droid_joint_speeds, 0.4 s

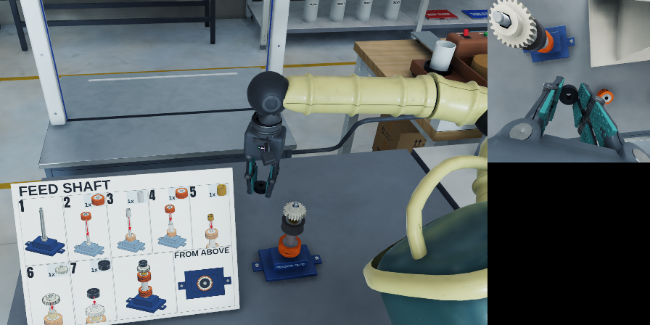R joints 127 55 69 115 -67 -91 -72, 636 -252 166, 0 0 -100, 79 61 0, 28. Torso joints 494. Base. Camera 42 306 850, 60 -51 -61, -62 -78 4

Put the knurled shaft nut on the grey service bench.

[-0.17, -0.10, -0.13, -0.16, -0.15, 0.19, 0.59, 0.82, -0.001, 0.000, 0.000, 0.000]
